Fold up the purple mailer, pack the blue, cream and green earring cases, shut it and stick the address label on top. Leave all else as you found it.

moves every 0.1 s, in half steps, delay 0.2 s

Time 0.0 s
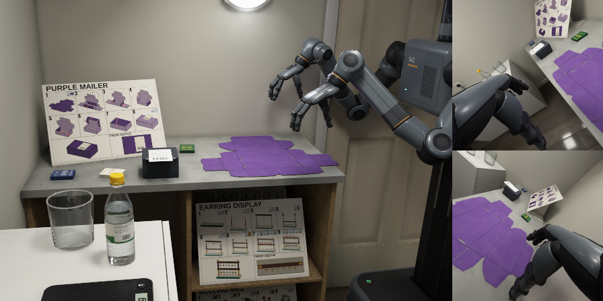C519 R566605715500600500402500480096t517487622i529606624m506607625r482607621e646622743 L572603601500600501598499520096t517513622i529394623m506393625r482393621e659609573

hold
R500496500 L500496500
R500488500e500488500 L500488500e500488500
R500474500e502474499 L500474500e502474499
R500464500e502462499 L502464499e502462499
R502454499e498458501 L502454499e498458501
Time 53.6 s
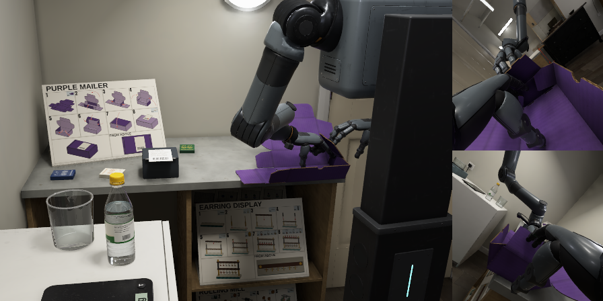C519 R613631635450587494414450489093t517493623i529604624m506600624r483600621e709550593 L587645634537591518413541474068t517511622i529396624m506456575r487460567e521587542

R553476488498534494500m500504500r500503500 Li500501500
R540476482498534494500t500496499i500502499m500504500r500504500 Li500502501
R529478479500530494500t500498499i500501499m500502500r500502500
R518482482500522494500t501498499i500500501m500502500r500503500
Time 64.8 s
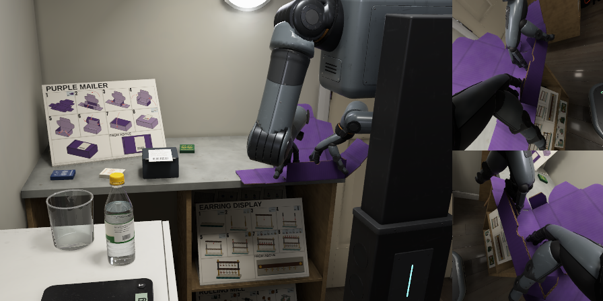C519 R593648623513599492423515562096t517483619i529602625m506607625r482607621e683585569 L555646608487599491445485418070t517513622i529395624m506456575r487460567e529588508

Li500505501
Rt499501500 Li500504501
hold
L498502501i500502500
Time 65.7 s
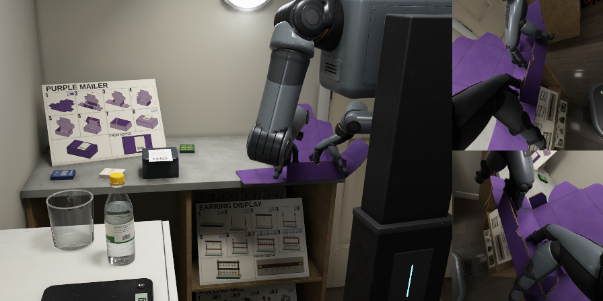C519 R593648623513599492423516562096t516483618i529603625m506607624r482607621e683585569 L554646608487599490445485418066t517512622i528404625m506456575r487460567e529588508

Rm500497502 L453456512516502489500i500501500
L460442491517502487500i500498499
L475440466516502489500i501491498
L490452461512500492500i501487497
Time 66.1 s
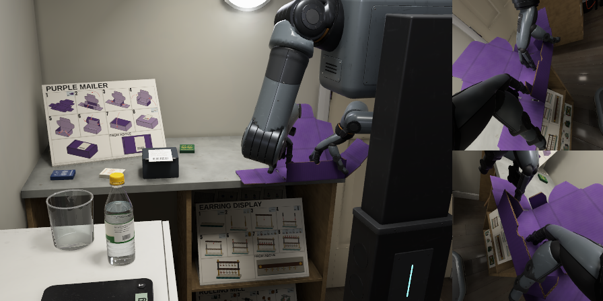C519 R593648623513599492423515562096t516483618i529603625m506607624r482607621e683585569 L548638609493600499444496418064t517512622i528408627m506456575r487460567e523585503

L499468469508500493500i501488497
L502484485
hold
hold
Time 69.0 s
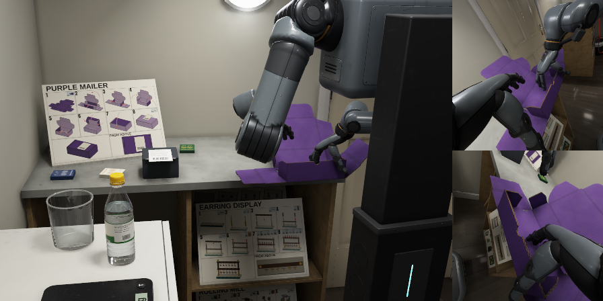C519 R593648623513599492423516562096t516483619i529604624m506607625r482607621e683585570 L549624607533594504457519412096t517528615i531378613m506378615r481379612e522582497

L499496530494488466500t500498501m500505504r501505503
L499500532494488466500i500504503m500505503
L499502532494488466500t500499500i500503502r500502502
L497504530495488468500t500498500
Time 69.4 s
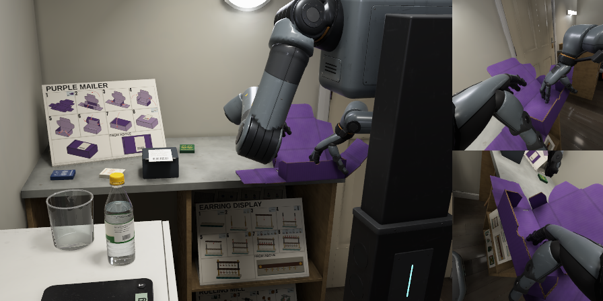C519 R593648623513599492423516562096t516483619i529604624m506607625r482607621e683585570 L550622612556583504470524408096t517524617i530384618m506384620r481385616e523585503

L499506530497488468500t500496501
L499510525496488466500t500498501i500502501m500501500
L503510522494490466500t499494503i500505502m500503501
L504508520494490466500t500499501i500501500m500500499
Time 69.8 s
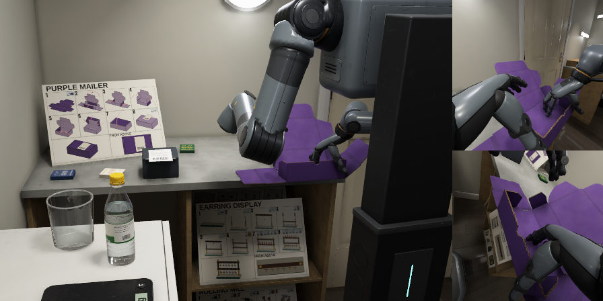C519 R593648623513599492423516562096t516483619i529604624m506607625r482607621e683585570 L551622619575566507485527405096t517521617i530387619m506386621r481386618e526587508

L504508520496490466500i500499500m500499500
L506508519496490466500i500497499
L508506520496490466500
L510506520496490466500
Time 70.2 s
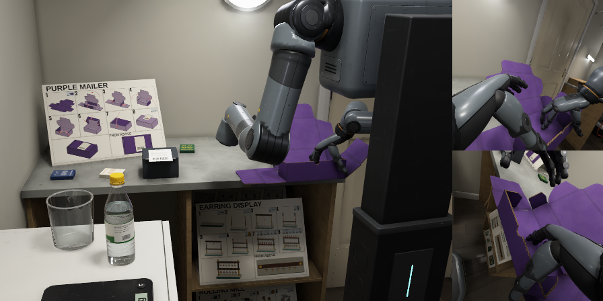C519 R593648623513599492423516562096t516483619i529604624m506607625r482607621e683585570 L552623623589545511499525403096t517519619i530388620m506387621r481386618e530589512

L511506522495490468500e510506518
L508508527493490469500e495502518
L504516528492490475500e487500519
L501528525492492486500e485500519
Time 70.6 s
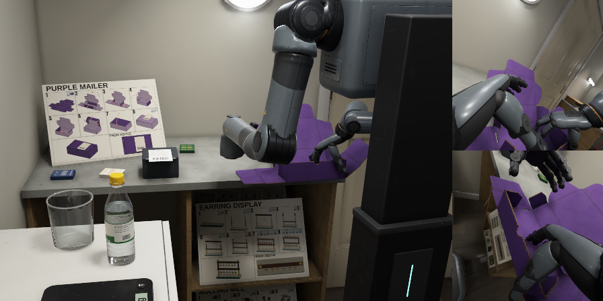C519 R593648623513599492423515562096t516483619i529604624m506607625r482607621e683585570 L555623627596522516512520403096t517520618i530387620m506386621r481386618e532591516

L499534517492496494500
L497530511494498500500
L498522507494500500500
L498516507494500500500
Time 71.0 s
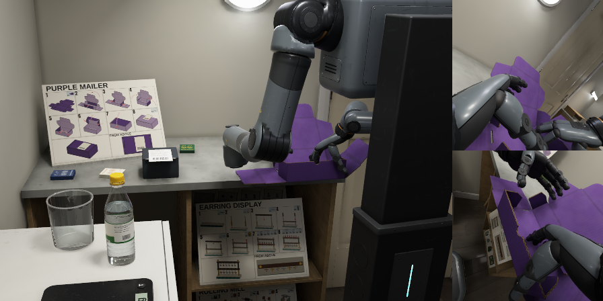C519 R593648623513599492423516562096t516483619i529604624m506607625r482607621e683585570 L555628631597513520518513403096t517520618i530387620m506386621r481386618e531591521

L497512509494500500500
L498514509491500498500
L500512500
L504508480505500503500
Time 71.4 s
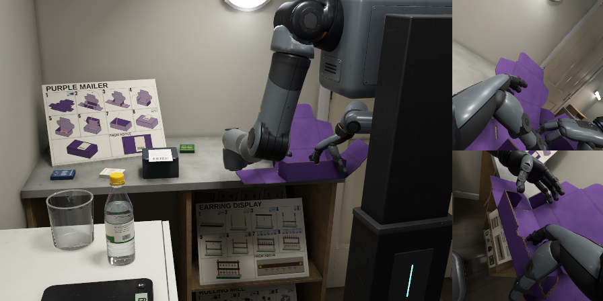C519 R593648623513599492423516562096t516483619i529604624m506607625r482607621e683585570 L555631633597514519518508402096t517520618i530387620m506386621r481386617e530591523

Rt500500499 L508504464511500503500r500503501
L509504460506500500500r500505501
Rm500498501 L509504462504500499500
L507508462504500499500r501505502
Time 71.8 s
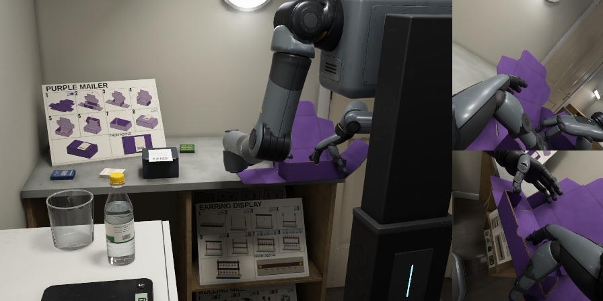C519 R593648623513599492423515562096t516482619i529604624m506607625r482607621e683585570 L556631628597515520518514403096t517520618i530387620m506386621r481383616e532591518

Rt500501501 L505514469509502502500e505498482
Rm500497502 L503522482518502503500e495500504
L500524494522500504500e491502517
L499520498518500503500r500503501e491502519
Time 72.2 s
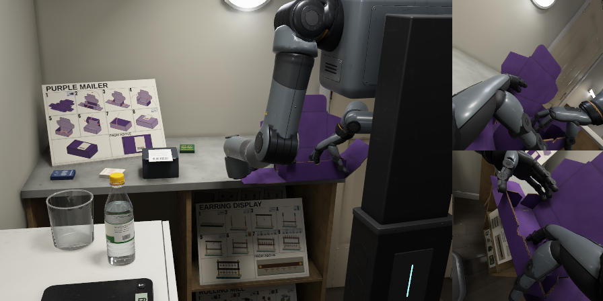C519 R593648623513599491423516562096t516483618i529604624m506608624r482607621e683585570 L558632621597515521517523404096t517520618i530387620m506386621r481387617e534591515

L498516501511500501500e494500514
Rm500497502
Lr500502501
Lr500501501
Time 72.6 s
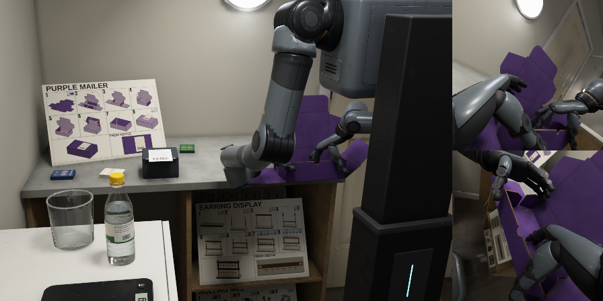C519 R593648623513599491423516562096t517483619i529604624m506608624r482607621e683585570 L558635620596514523517536408096t517520618i530387620m506386621r481388617e533591518

hold
Rm500496503
L501508502
R505520490489502493500
R504516484489508493500 L498510501
R507498481489510493500 L498508501496500499500
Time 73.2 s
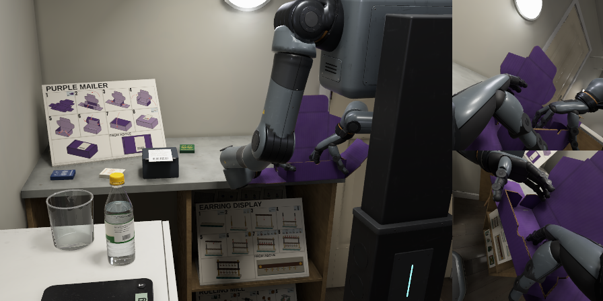C519 R593648623513599491423516562096t517483619i529604624m506607625r482607621e683585569 L558635620596514523517536408096t517520618i530387620m506386621r481387617e533591518

R515466481m500494502 L498508501r500502501
R526430488494498493500t500503502m500494501
R535408498497492497500t500504503m500501498 Lt499499500
R547414509494486502500m500503498
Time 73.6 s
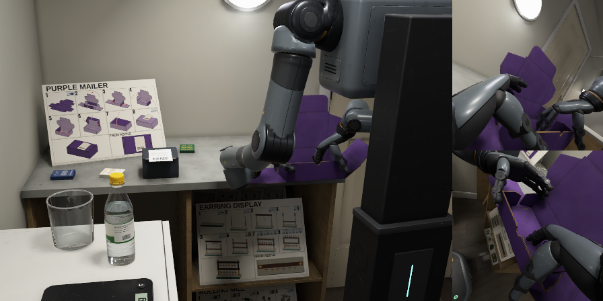C519 R595643619515598487427519566096t517483619i529604624m506604627r482607621e686584567 L558635621596514523517537409096t517520618i530387620m506386621r481386617e533591518

R556436519491480511500t500502501
R557460524489478520500r500499500
R551478524485480527500t500501500
R543490525484484530500t500502501i500499500m500498500r500498500
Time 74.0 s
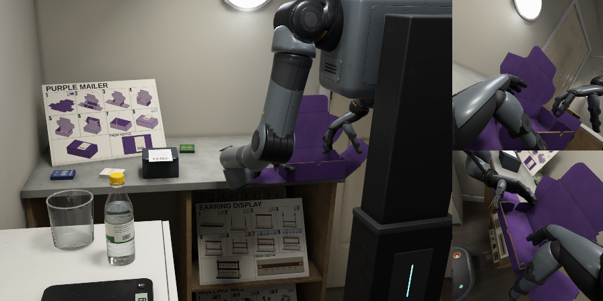C519 R606627622511598485420518557096t517487622i529604624m506606625r482607621e699575569 L558635621596514523517537409096t517520618i530387620m506386621r481386617e533591518

R540500523485488532500t500501501i500501500m500499500r500499500
R538502522485490534500i500501500m500498500r500499500
R542502523487492533500t500501500
R545498518497494530500t500502501i500501500m500500499r500499500 Lr500503501
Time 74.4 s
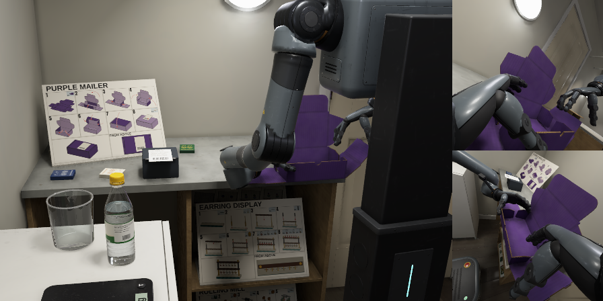C519 R615625626490596475411503546096t517488622i529602625m506605625r482605621e709564570 L558635621596514523517537409096t517520618i530387620m506386621r481386617e533591518

R542492506513500523500m500499500
R536488495526506517500r500499500
R528490489531510514500
R523494487534510510500i500501500m500499500r500499500
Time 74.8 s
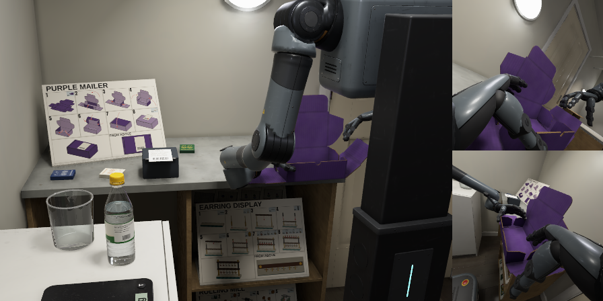C519 R624623629472594479411483543096t517490623i529603625m506604624r482604621e714559561 L558635621596514523517537409096t517520618i530387620m506386621r481386617e533591518

R521496487534510509500i500501500
R524498491534510509500t500502501i500499500r500499500
R532498495534510510500t500501500i500499500m500499500 Lt499499500
R545508503528504508500t500502501i500501500r500498500
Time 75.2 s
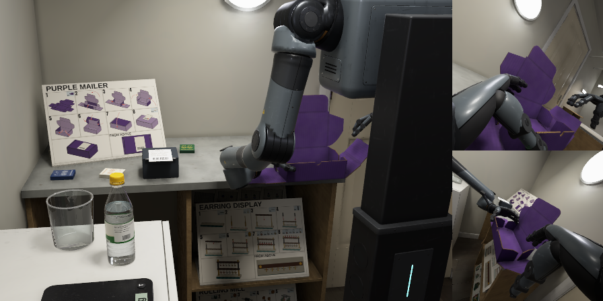C519 R630621627464593506417465543096t517491623i529603625m506603625r482603621e715555545 L558635620596514523517537409096t517520618i530387620m506386621r481387617e533591518

R565528520514492504500t500507502i500501500m500498500
R572546537503480503500t500501500i500501499m500499500r500497500
R566562547497470505500t500506501i500497500m500497500
R541566546498464507500t500499499i500501499m500498500r500499500
